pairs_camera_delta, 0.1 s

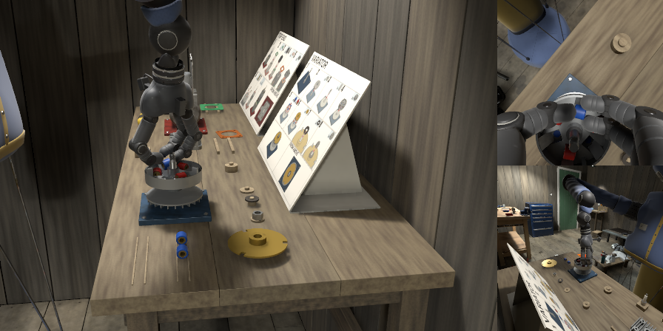R -173 -12 1096, -12 85 50, 72 -27 63, 7, tips 0 -17 159, 15 10 159, -15 15 161. Base. Camera 456, 0 -94 -34

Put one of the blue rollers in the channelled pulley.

position x=+0 y=+3 z=+1 rotation rx=+0.0 ry=+0.0 rz=-0.1 grip=-7 thumb thumb_x=+0 thumb_y=+3 thumb_z=-2 index index_x=+0 index_y=+0 index_z=+0 middle middle_x=+0 middle_y=-5 middle_z=-2 | base forward=+0 left=+0 turn_left=+0.0
